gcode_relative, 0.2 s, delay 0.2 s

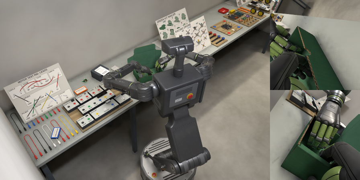R 496 -152 876, 1 29 -96, 5 96 29, 8, tips 15 38 121, 21 61 124, 4 62 123, -13 63 122, -27 65 109. L 482 -3 868, 25 -4 -97, 6 100 -2, 57, tips 13 -12 124, 20 -83 125, 4 -84 125, -13 -86 122, -26 -84 110. Base. Camera -917 671 2212, 67 -27 -69, -41 -91 -3

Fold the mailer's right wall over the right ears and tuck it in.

T1 G91 G1 X-0.5 Y-0.5 Z-0.6 A0.8 B0.1 C0.2 S0.0
T2 G91 G1 X0.0 Y0.0 Z0.0 A0.0 B0.0 C0.0 S59.5
